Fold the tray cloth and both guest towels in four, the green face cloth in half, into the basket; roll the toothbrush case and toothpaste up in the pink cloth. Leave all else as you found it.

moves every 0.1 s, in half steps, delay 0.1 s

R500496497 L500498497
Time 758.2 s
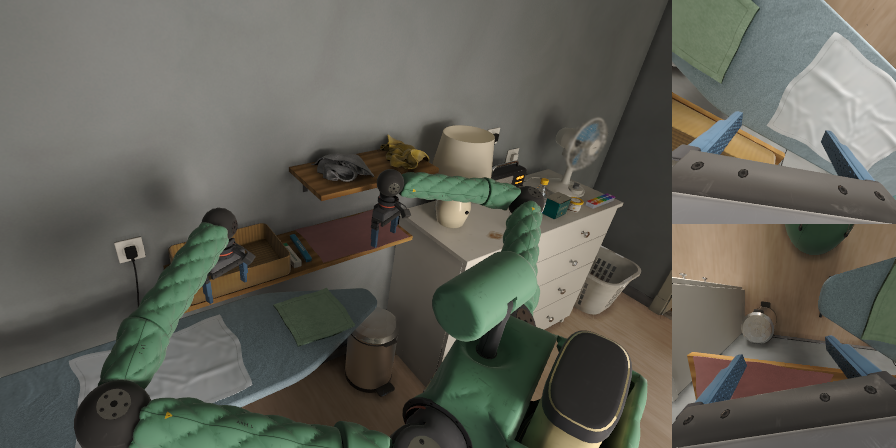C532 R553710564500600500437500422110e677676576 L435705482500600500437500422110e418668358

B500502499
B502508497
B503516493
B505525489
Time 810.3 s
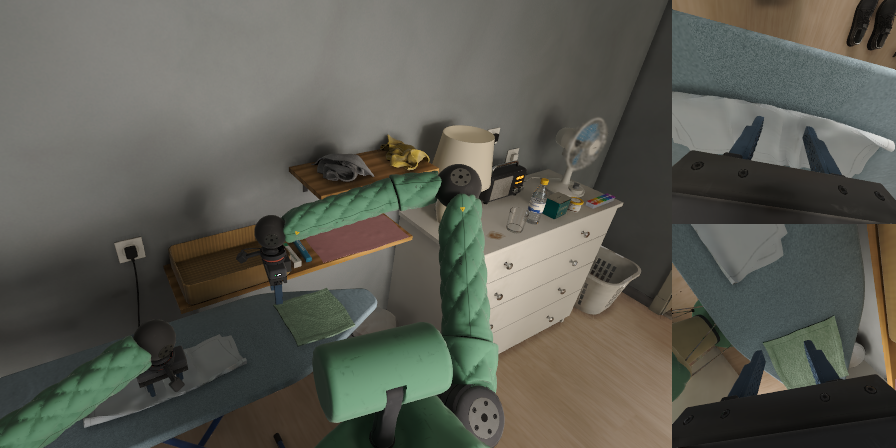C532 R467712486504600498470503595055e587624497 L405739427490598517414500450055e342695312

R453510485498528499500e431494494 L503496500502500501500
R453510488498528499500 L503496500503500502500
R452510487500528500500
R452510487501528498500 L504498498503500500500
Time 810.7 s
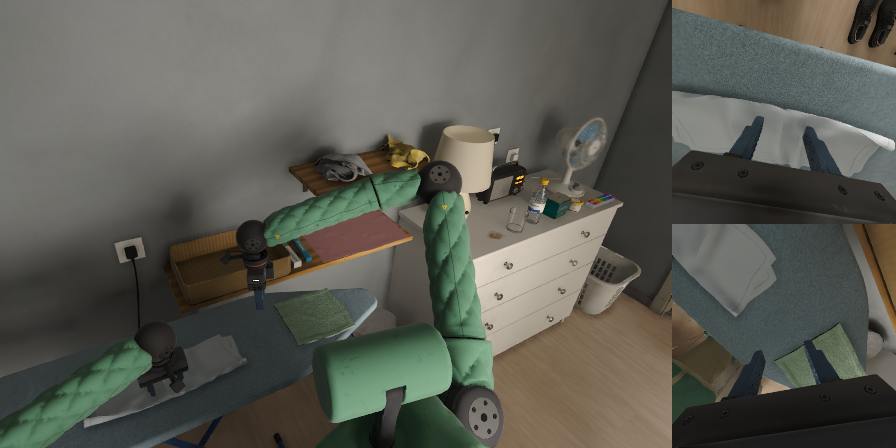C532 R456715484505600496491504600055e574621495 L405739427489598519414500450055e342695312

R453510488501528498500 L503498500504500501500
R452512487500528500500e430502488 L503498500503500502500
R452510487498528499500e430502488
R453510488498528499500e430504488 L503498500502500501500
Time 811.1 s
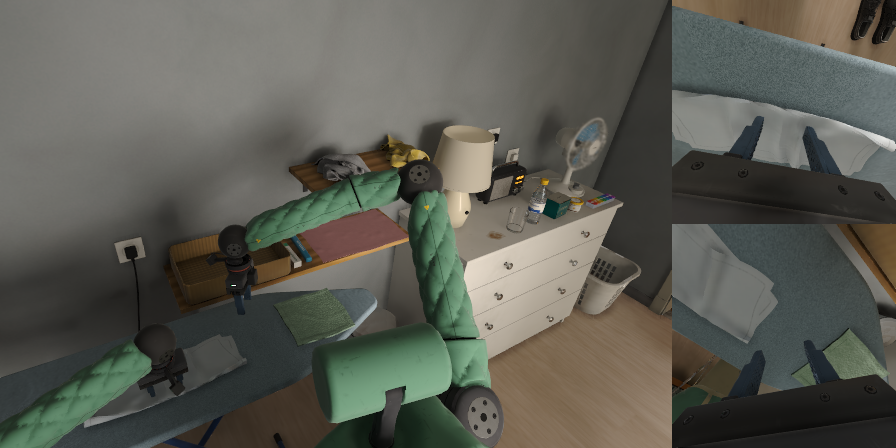C532 R444718481505600496513504599055e561620492 L405739427488597521414500450055e342696311

R452510487500528500500e432508489 L503498500503500502500
R450512486501528498500e432510486 L504498498503500502500
R452510487501528498500e432510486 L503496500503500502500
R453510488500528500500e434512486
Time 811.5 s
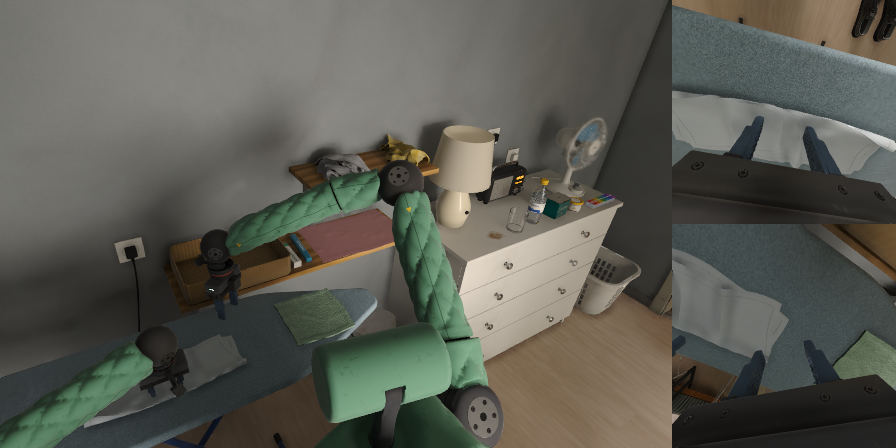C532 R433721478506600494534504594055e548619489 L405739427487596523414500450055e342696311

R453510488498528499500 L503498500502500501500
R454510487498526499500 L503498500503500502500
R452510487501528498500
R452510487501528498500 L503498500504500501500
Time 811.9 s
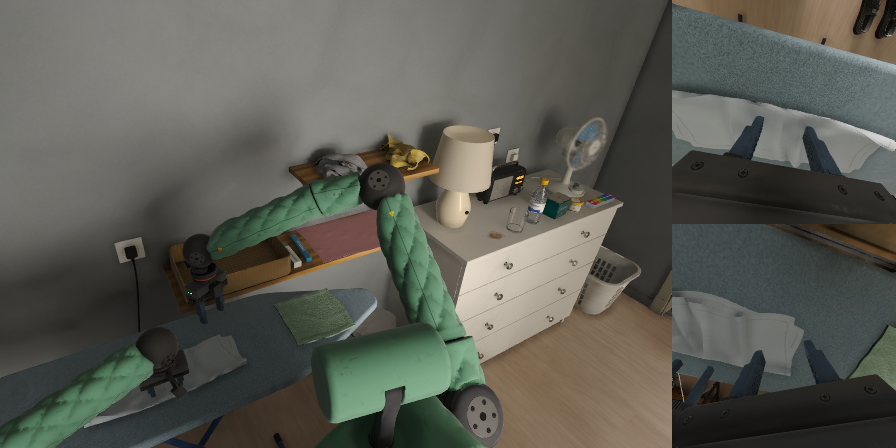C532 R422724476506599492553504585055e536620485 L405739427485596525414500450055e342696311

R451512481500526500500
R452514480500524500500 L503498500502500501500
R455516477501522498500e433520475 L503500500
R452518470501520498500e430520472
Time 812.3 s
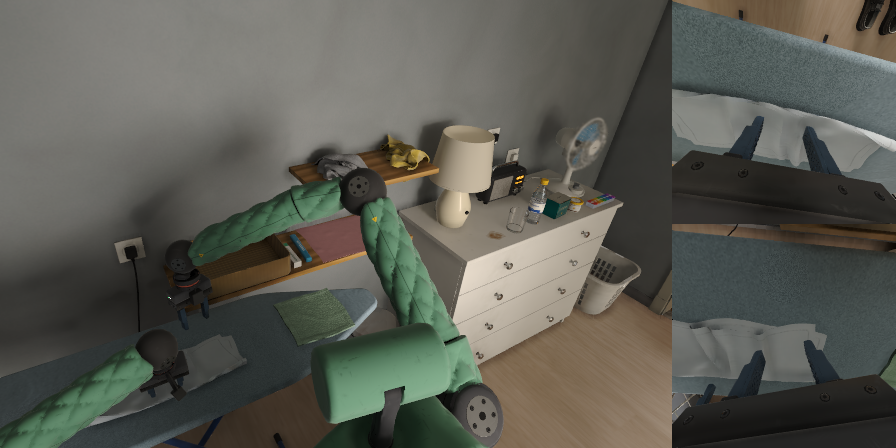C532 R411727472506599491569503573055e525622480 L404740427485595526414500450055e342696310

R451520466500518500500e432524474 L503502500
R452522464500518500500e433528475 L502502501
R455524464501516498500 L502502501
R456522465501516498500 L502500501
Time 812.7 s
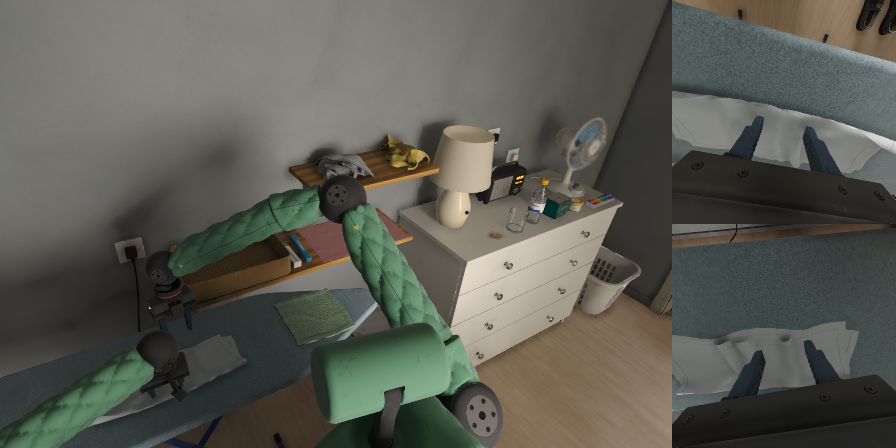C532 R400732465506599491579501562055e513624474 L404741427485595526414500450055e342697310

R459522465502514501500e443544491 L503502502
R462524470502512501500e454554507 L503504502
R476528479500510500500e459550506 L503508502
R487526484500506500500e466538501 L500510503
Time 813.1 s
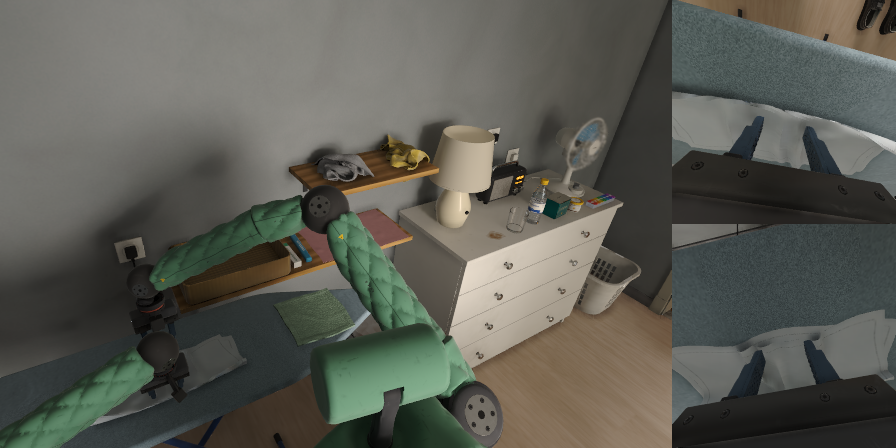C532 R390738458505599491585500553055e503630471 L404742428485595526414500450055e342697311

R496524489e474536507 L500508503
R501522493e480540515 L502508501
R502518497e487540520 L502506501
R504510498e488536518 L502502501
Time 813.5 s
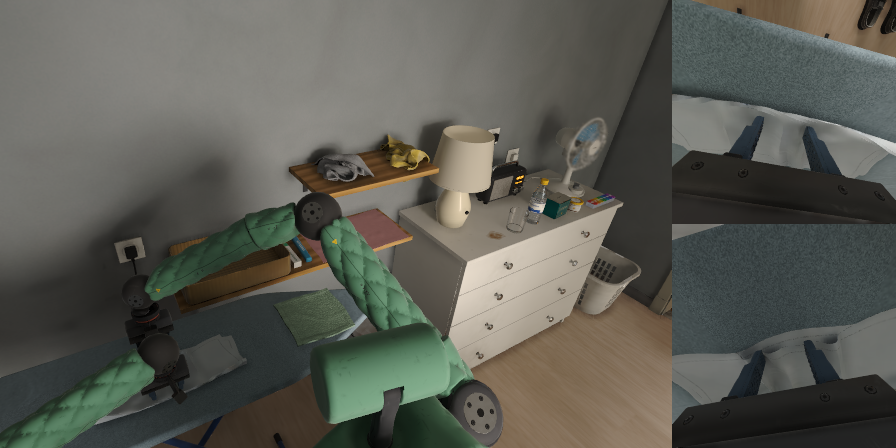C532 R388744456506599491586500551055e500635472 L404745428485595526414500450055e342698311

R503502500e488528511
Re488522506
L503498500
hold
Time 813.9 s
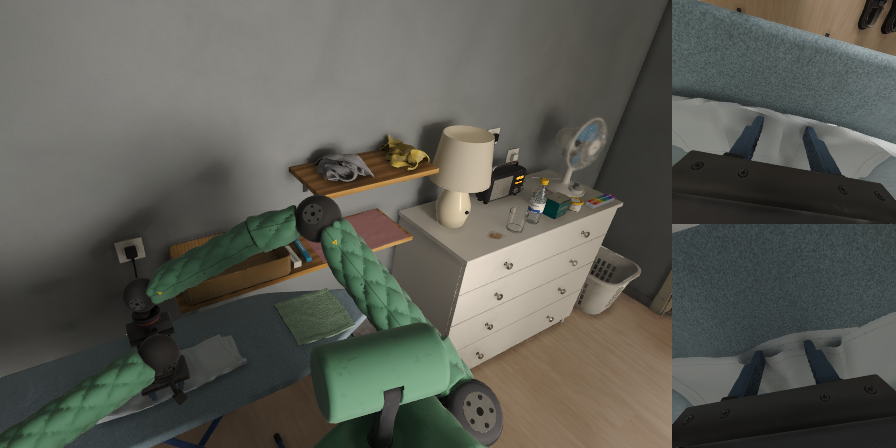C532 R388746456505599491586500551055e500637475 L404745429485595526414500450055e342698311

hold
hold
R504498498498502499500
R505500497492502497500 L506498499
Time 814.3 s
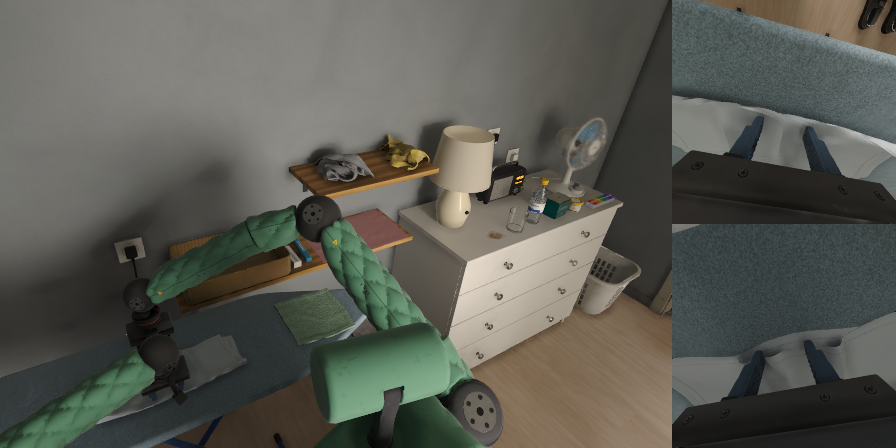C532 R388746456505599491586500551055e500638475 L404746429485595526414500450055e342698311

R507502495489500494500 L506498499502500501500
R508502496488500493500 L506500499
R507500495491500495500 L506500499
R505502497 L503500500
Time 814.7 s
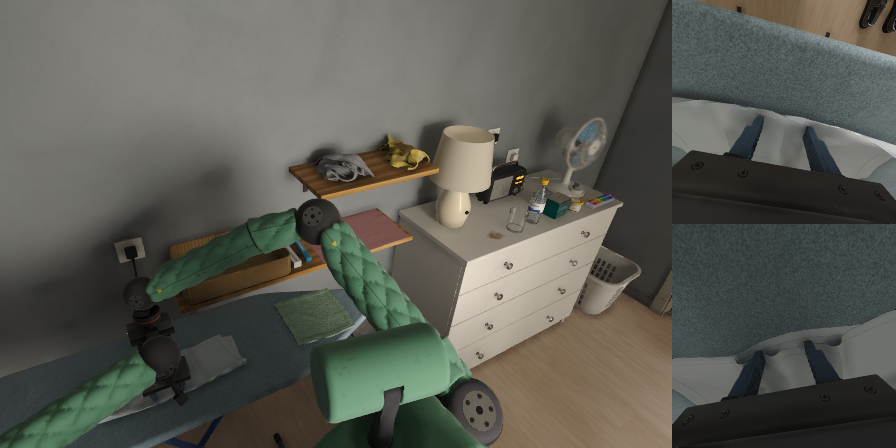C532 R389747455510598483586500550055e500641477 L404746429484595527414500450055e342698311

R505502497498500499500 L503500500
R504502495 L503502500
R502502497 L502502501
R504504498 L502502501
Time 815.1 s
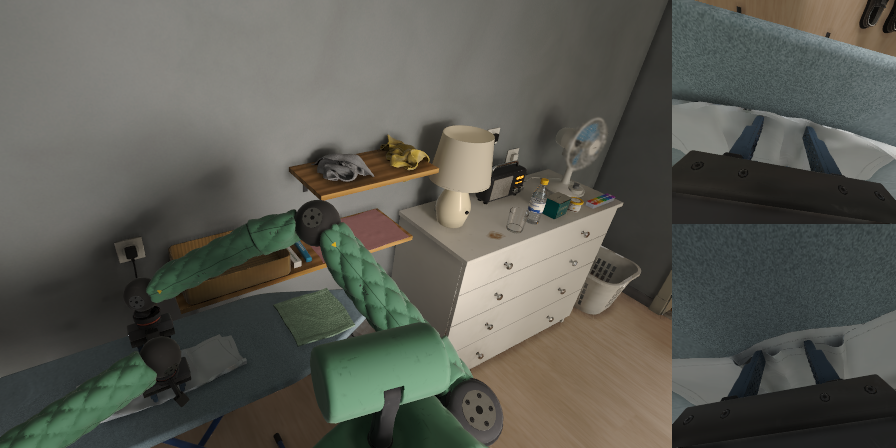C532 R389748454511598482586500550055e500643478 L404747429484595527414500450055e342699311

R504504498 L502502501
L502502501
hold
L502500501
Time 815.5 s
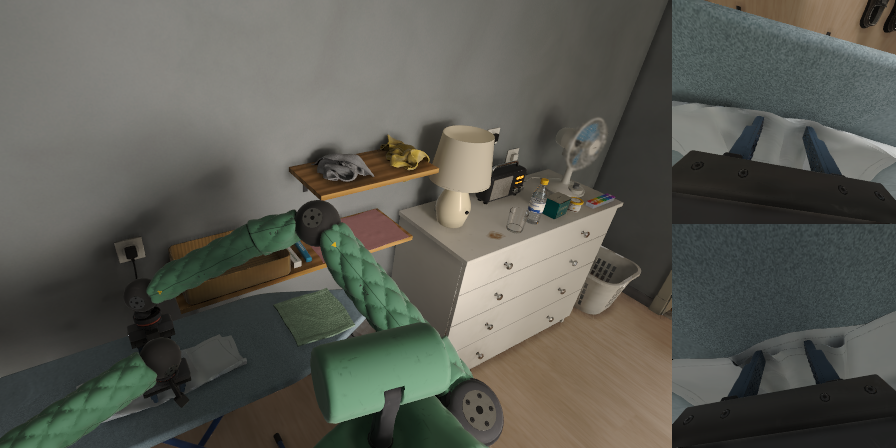C532 R389748454510598482586500550055e500643478 L404748429484595527414500450055e342699311

R504504498500500500494 L502502501500500500493
hold
R503502500
hold
hold
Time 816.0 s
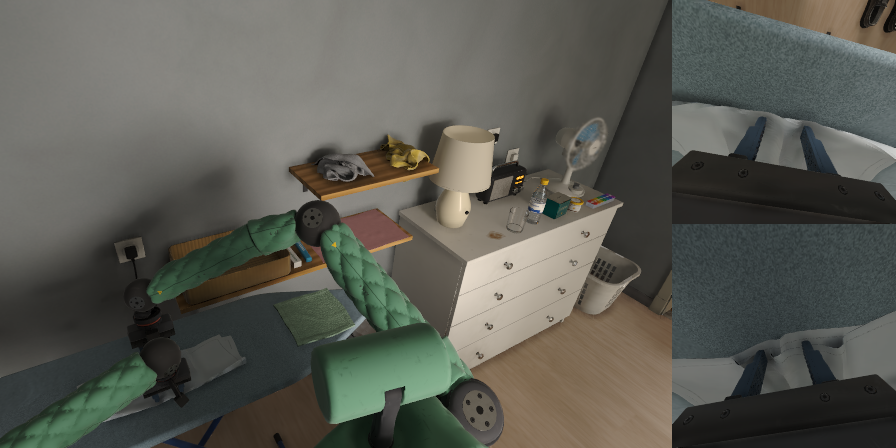C532 R389748454510598482586500550049e499643478 L404748429484595527414500450049e342699311

hold
R504504498500500500493 L503502500500500500494
hold
R504502498
hold
R503502500500500500494 L503502500500500500493
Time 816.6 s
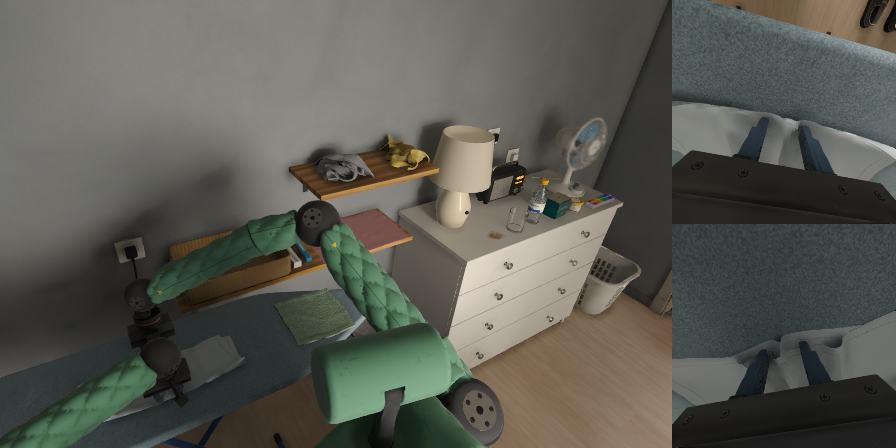C532 R389748454510598482586500550042e499643478 L404748429484595527414500450043e342699311

L503500500
hold
L503502500
R504502498500500500494 L503502500500500500494
hold
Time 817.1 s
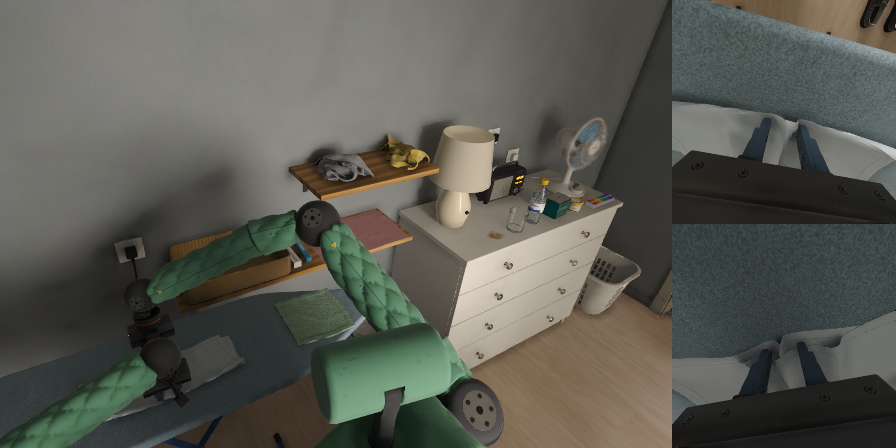C532 R389748454510598482586500550037e499643478 L404748429484595527414500450037e342699311

hold
hold
R504504498500500500493 L503502500500500500494
hold
R503502500
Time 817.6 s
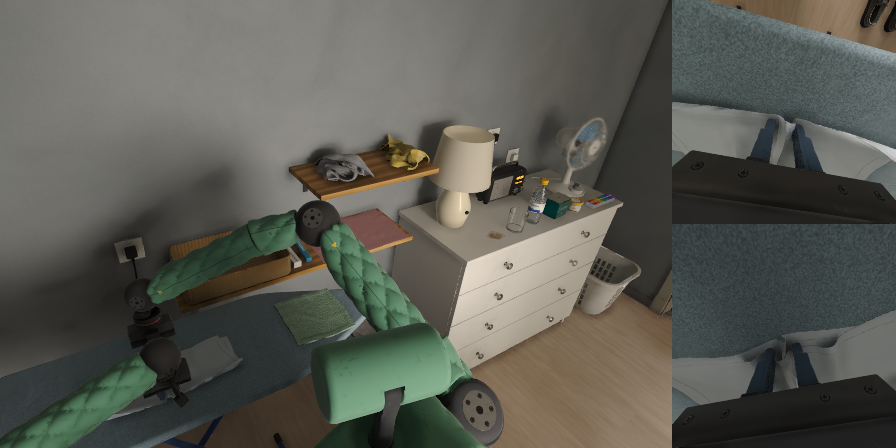C532 R389748454510598482586500550025e500643478 L404748429484595527414500450025e342699311

hold
R504502498500500500494 L503502500500500500493
hold
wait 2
R503504500500500500493 L503502500500500500494
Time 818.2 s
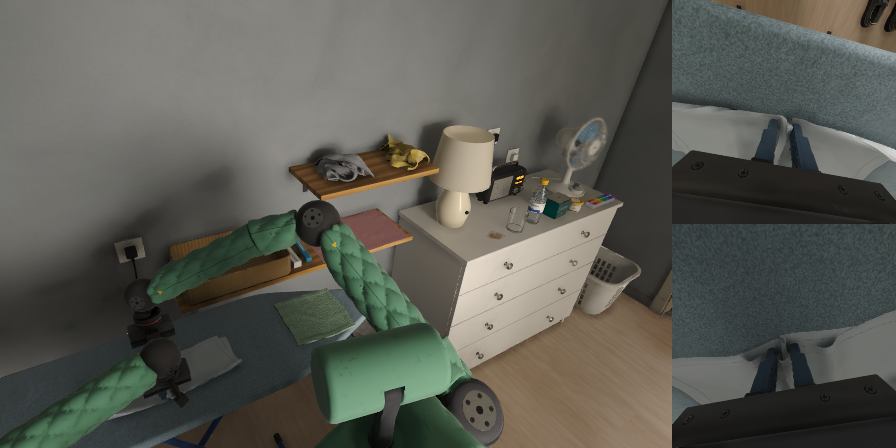C532 R389748454510598482586500550019e500643478 L404748429484595527414500450019e342699311

hold
R503502500
hold
R504502498500500500494 L501502498497500500493
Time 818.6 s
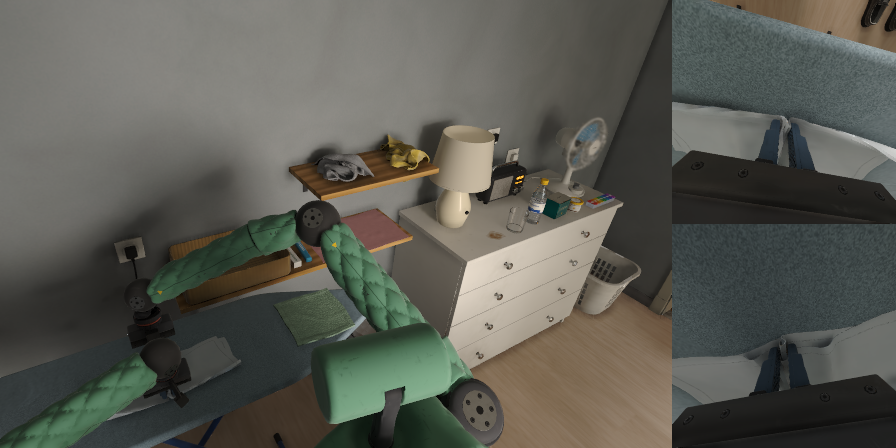C532 R389748454510598482586500550012e500643478 L404748429484595528414500450013e342699311

R504504498500500500494 L501502498497500500493
L503502500500500500500
R503502500
hold
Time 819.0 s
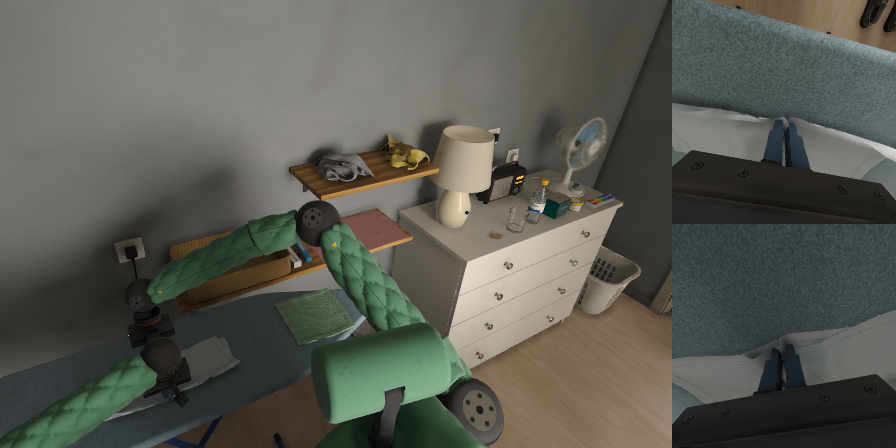C532 R389748454510598482586501550007e500643478 L404748429484595527414500450006e342699312

L503502500500500500490
hold
R504504498
hold
R503502500
hold
L503504500
hold
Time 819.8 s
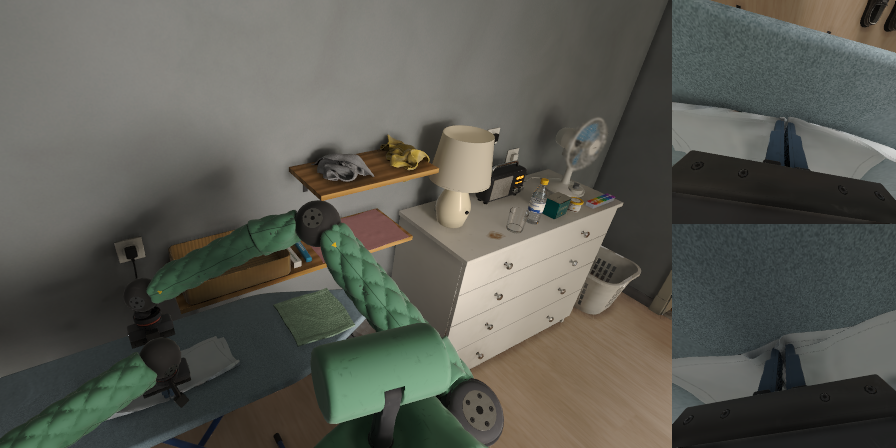C532 R389748454510598482586500550007e500643478 L404748430484595527414500450003e342699311

L503502500
R504504498
hold
hold
R503502500
hold
hold
L503504500
R504504498
L503502500
R503502500
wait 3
R504504498
L503504500
hold
R503502500
L503502500
hold
R504504498
hold
R503502500
L503504500
hold
L503502500
R504504498
hold
hold
R503502500
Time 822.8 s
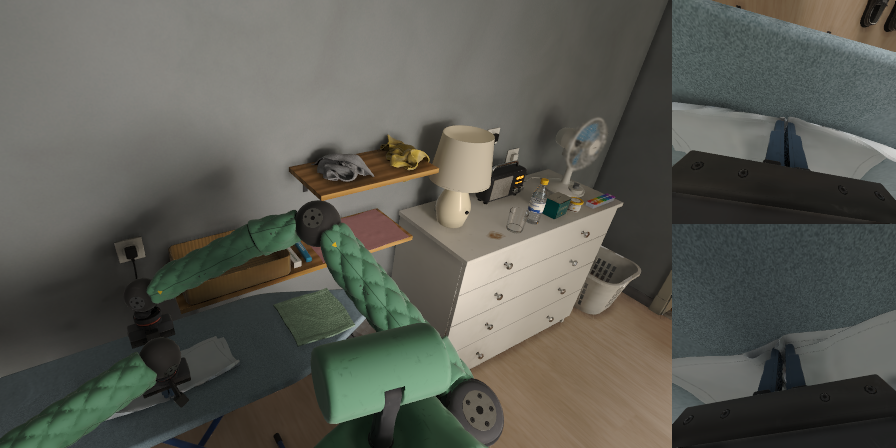C532 R389748454510598482586500550006e500643479 L404748430484595527414500450003e342699311

L503504500
hold
R504504498
L503502500
hold
R503502500
hold
hold
L503504500
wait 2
R504498498 L503498500
R504490498 L503492500
R503478500 L503480500
R503466500 L504466498
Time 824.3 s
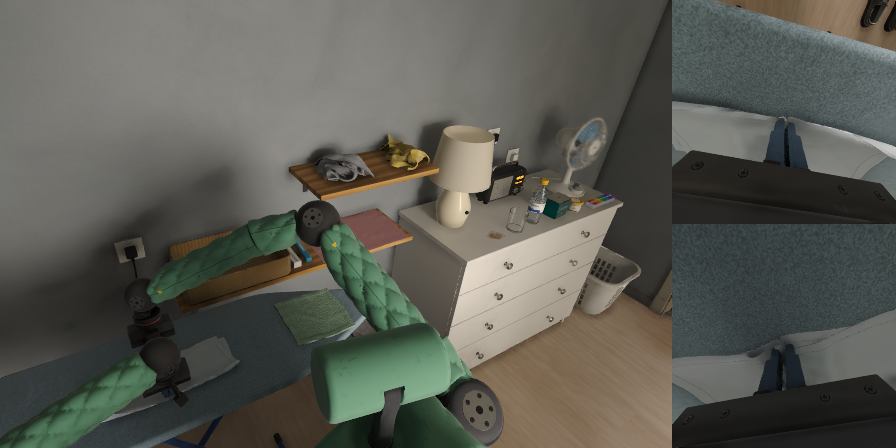C532 R389747454510598482586500550006e500643478 L404747430484595527414500450003e342699312

R504456498 L504456498
R504454498 L504452498
R503452500 L503452500
R502452501 L503452500
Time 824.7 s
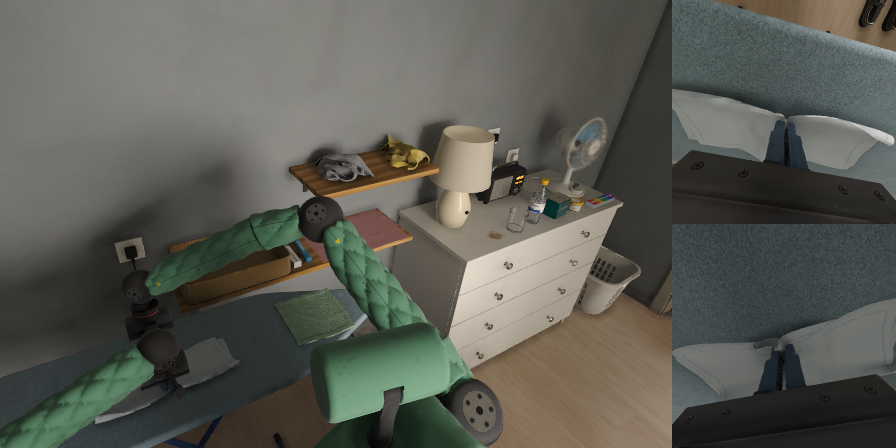C532 R389740454510598482586500550006e502639478 L404740429484595527414500450003e342697312

R503452500 L503452500
R503452500 L503452500
R503450500 L503450500e502484504
R503452500 L503452500e502484504
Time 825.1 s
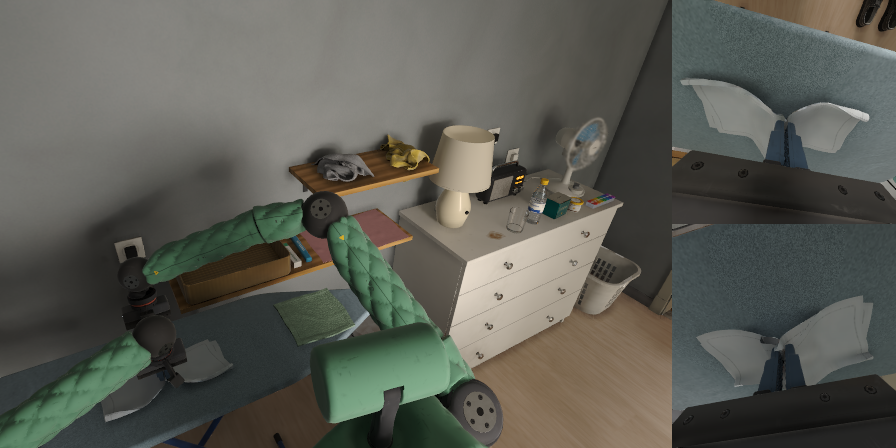C532 R389730454510598482586500550006e504635477 L404730430484595527414500450003e342694313

R503450500 L503452500e502484504
R501450498 L503452500
R504452498 L503450500
R504454498 L503452500
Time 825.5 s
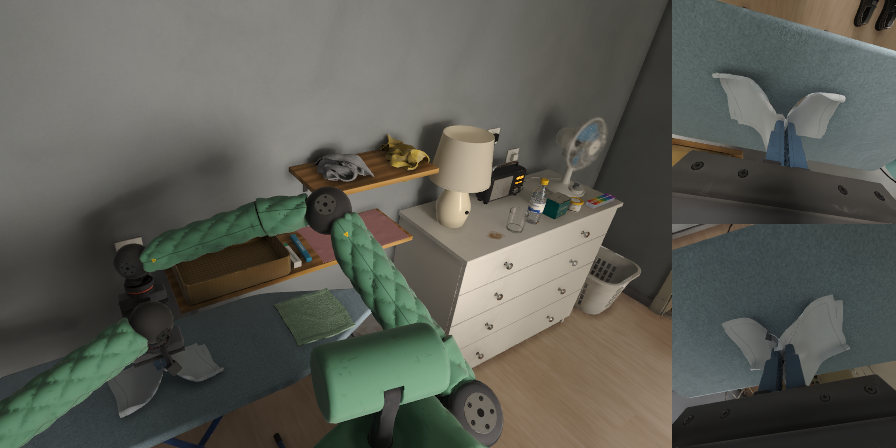C532 R389720454510598482586500550006e506632475 L404720430484595527414500450003e342689314

R503450500e490492484 L504450501
R503452500e488494486 L503452500
R503452500500502500500 L503452500
R504454501 L503454502500502500500
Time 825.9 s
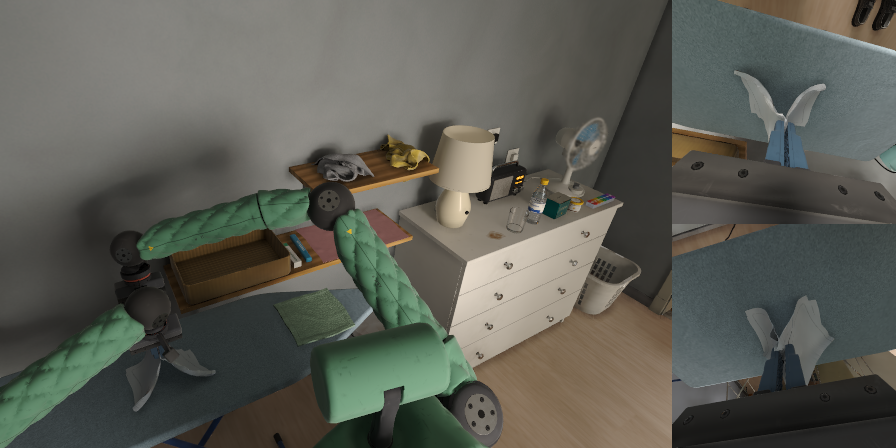C532 R389709454510598482587500550006e508626472 L404708430484595527414500450003e343685316

R507456508500504500500 L502456507499504502500
R510458513500510500500 L500458510500508500500
R512460520500514500500 L502460514500514500500
R514464524500516500500 L499464517500518500500
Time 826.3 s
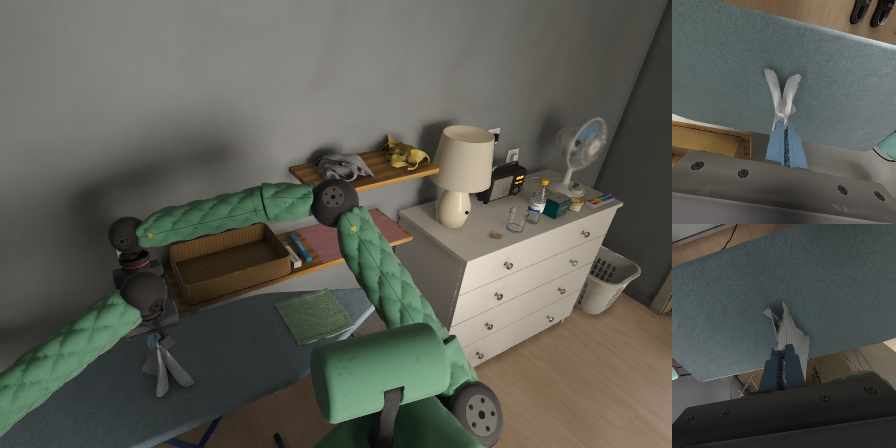C532 R390701456510598481588500547006e510624472 L403701431485595527412500453003e343683318

R516466528500518500500 L499466520500518500500
R516468528500518500500 L498468522500518500500
R516470525500518500500 L499470520502518501500e501494511
R514474521500516500500 L500474516502514501500
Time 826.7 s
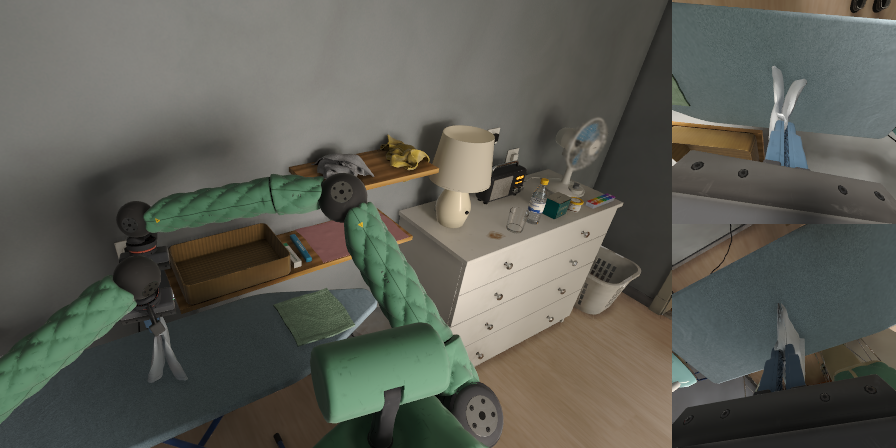C532 R393693462507598480594500533006e516620473 L402693436490595529406500467003e343680321

R510478516502510501500 L501480511500510500500
R508486509502506501490 L502486507500508500500
R506492505 L500492503
hold
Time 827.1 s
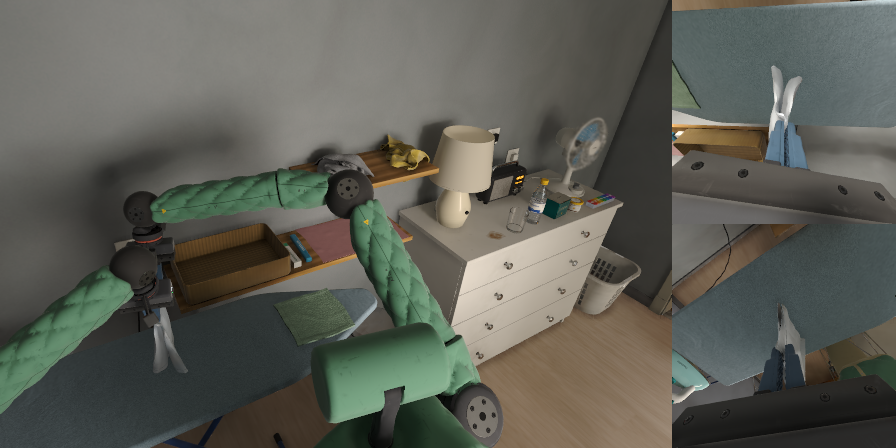C532 R394690465505598480596500527006e518619473 L402690438492595530404500473003e343679323

hold
hold
hold
hold
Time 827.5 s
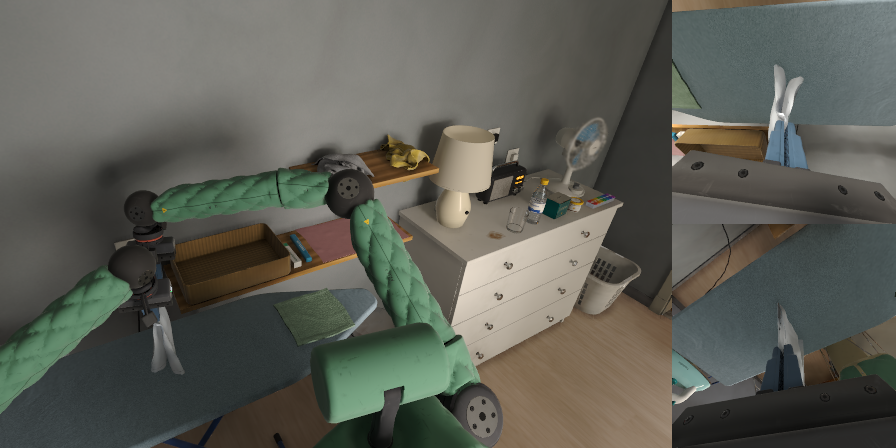C532 R394690466505598480596500526002e518619473 L402690438492595530404500474003e343679323

hold
hold
L506496499
hold
hold
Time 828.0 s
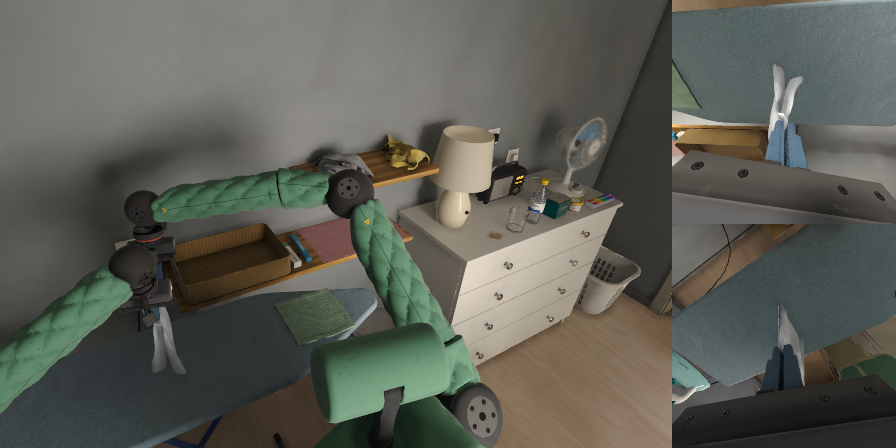C532 R394690466505598480596500526002e518619473 L402690438492595530404500474003e343679323

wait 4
R505494504500504500500 L503494502500502500500
R508490509500506500500 L503490510500506500500
R513482518500510500500 L502482517500512500500
R517476527500514500500 L503476525500516500500
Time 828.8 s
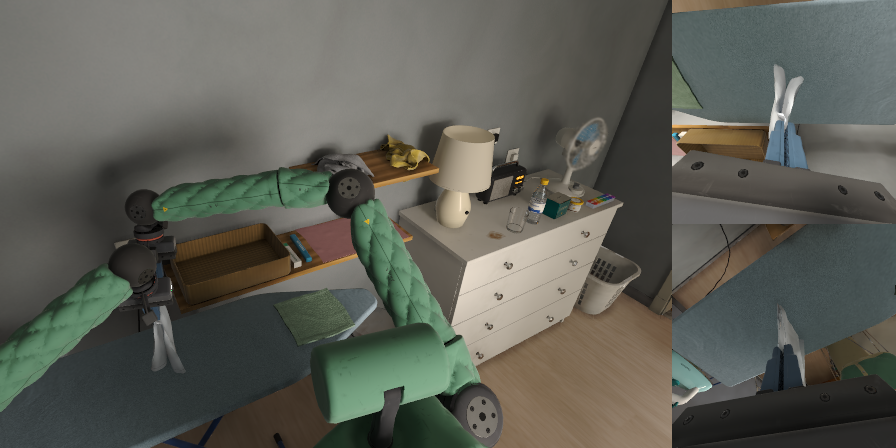C532 R395689467505598480597500523002e520618473 L402689440493595530403500477003e343679325

R519470533500520500500 L501470531500518500500
R521468537500522500500e504498501 L501468534500520500500
R523466536500522500500 L501468534502522501500
R523466536500522500500 L500468536502522501500
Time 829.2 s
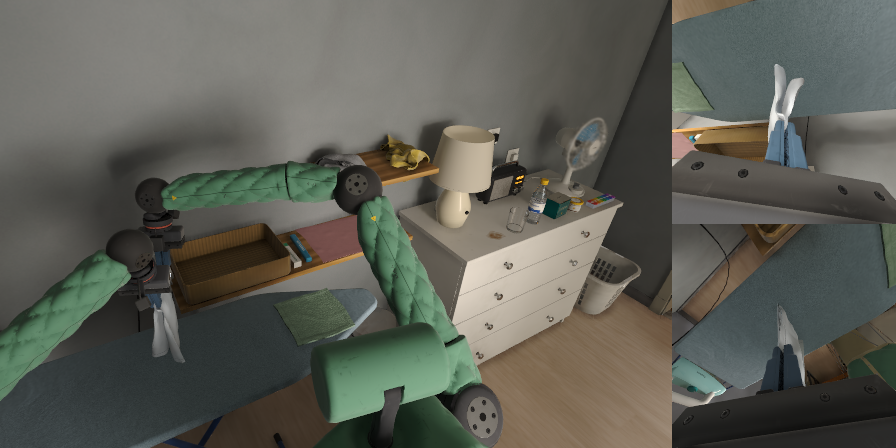C532 R398684474502598479599500511002e524616474 L402684446497595531401501489003e344678330

R523466539500522500500 L500466536502522501500
R522468540500522500500 L500466538500522500500e504490537
R522470540502522501500 L500468538502522501500
R522472540502522501500 L500472541502522501500
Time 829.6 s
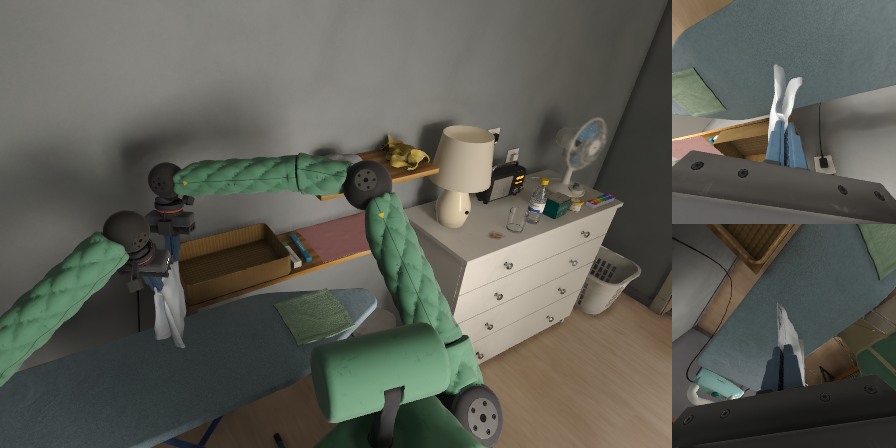C532 R402677482499598479600500494002e529613474 L401677454502595531400501505003e344675337

R522474540503522502500 L501476544502522504500
R520478542503520502500 L501478547503522505500
R521480545505520504500 L500480548505522504500
R519480543505522504500 L499482550505520504500
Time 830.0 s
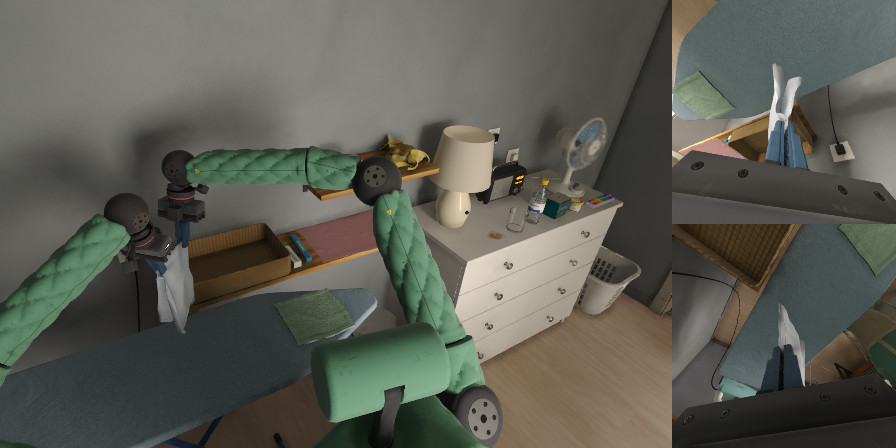C532 R406673491494598481598501478002e534611474 L400672464505595532402498522003e346673345

R519480543505522504500 L499482550505520504500
R519482543505520504500 L500480551505520504500e509496546
R521482545505520504500e502514517 L500482551505520504500
R521482545505522504500e506522528 L502482552505522504500
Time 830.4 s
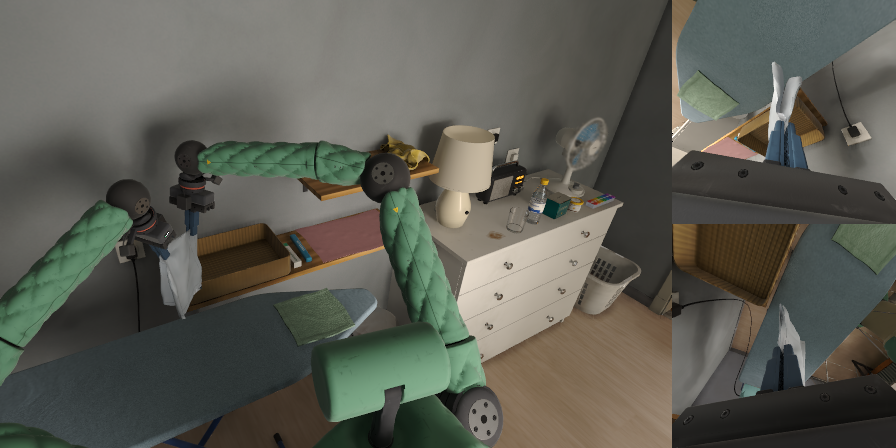C532 R409669501489598486593505463002e539609475 L399669475509594534407495536003e347672354

R519486543503520505500e503520522 L500484551505520504500
R516486544503520505500e497514513 L500486551503520505500
R516488541503520505500 L499488550503520505500
R513490538503520505500e497520520 L497490549505518507500
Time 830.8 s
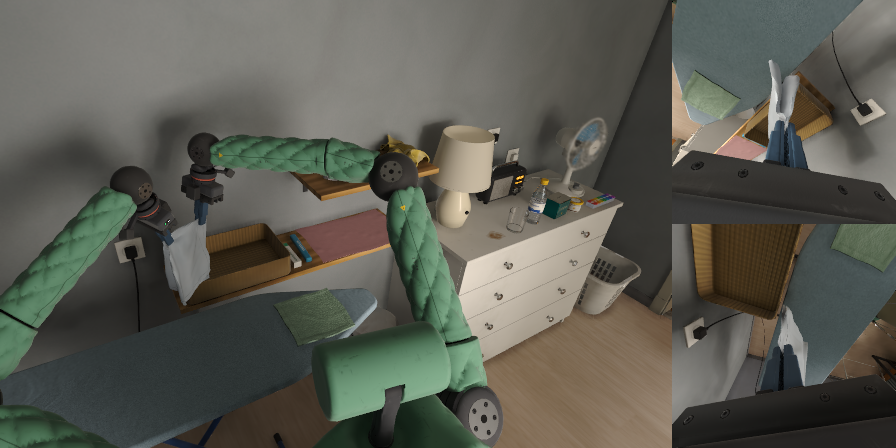C532 R413666511484598490586509449002e544609478 L399666487511593534414492551003e350671364

R512492540503520505500e498530532 L497494552505520507500
R510496542505520507500e496528527 L496496553505520507500
R510498542505518507500e493520518 L498498554503518505500
R511498537503518505500 L497496552503518505500
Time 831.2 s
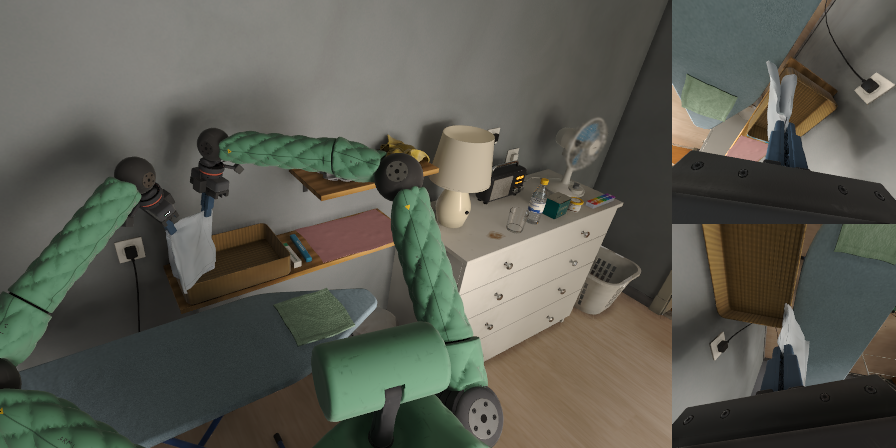C532 R415665520479598496577514438002e548611481 L397666498513593535423487563003e353671373

R511496537503520505500e494522521 L496494550505518507500
R510496539505520507500e496532530 L496496550505518507500
R510496539505518507500 L496498553504518508500
R510496539504518508500 L498498554504518508500
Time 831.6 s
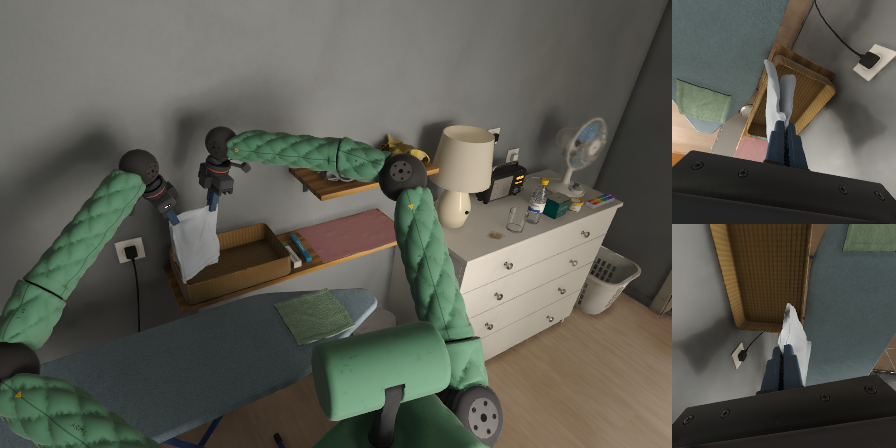C532 R416665529475597502567519428002e551613484 L396665509514592536433482572003e357671381

R510496539504518508500 L497496552505518507500
R510498539505518507500 L497498552505518507500e525504548
R507502539505516507500e487528523 L494502549505516507500e527502547
R504506539505514507500e488540534 L494506549507514508500e524506544
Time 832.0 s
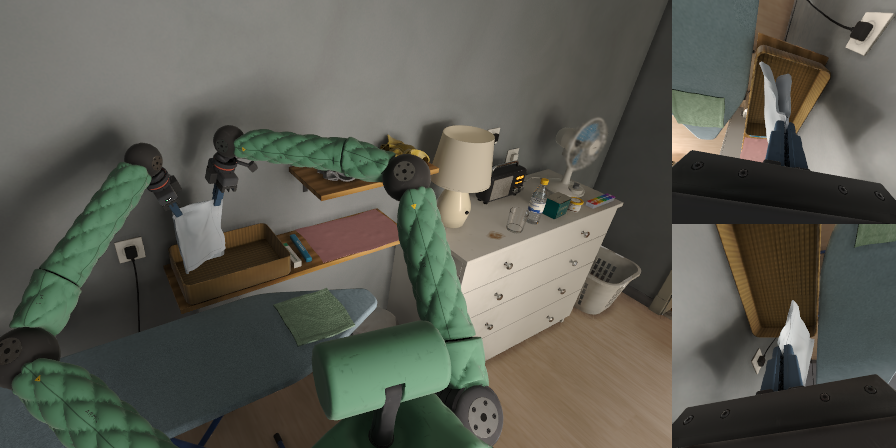C532 R418666538471595508556524420002e553613484 L394666521515592536444477580003e361670390

R500514541508510506500e485540532 L493514548509510507500
R496522543512506507500 L491520547511506509500
R492526539512502507500 L486524540511502509500
R492528539512500507500 L489526537512500507500
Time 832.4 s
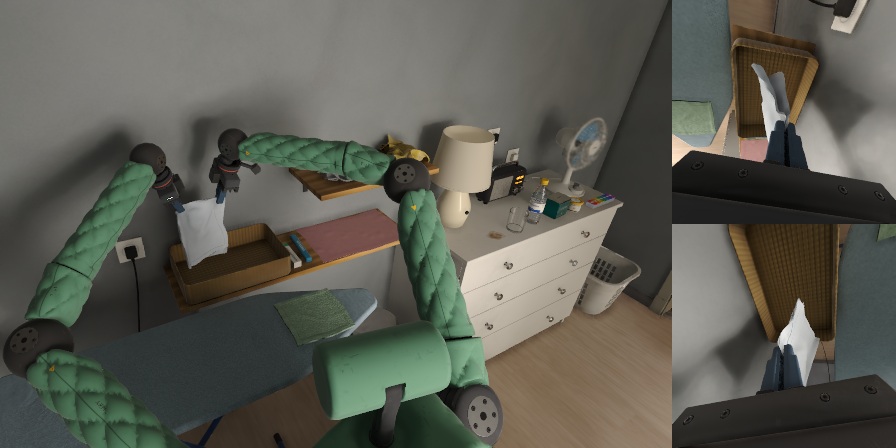C532 R417669547467593516548531418002e554617489 L392669532513590541452470582003e364672396

R490530541512500507500 L489530540514498508500
R492530542514500508500e479542529 L488530541514500508500
R491530544514500508500e481552536 L488530541514500508500
R489528543512500507500e477552533 L486528540512498507500
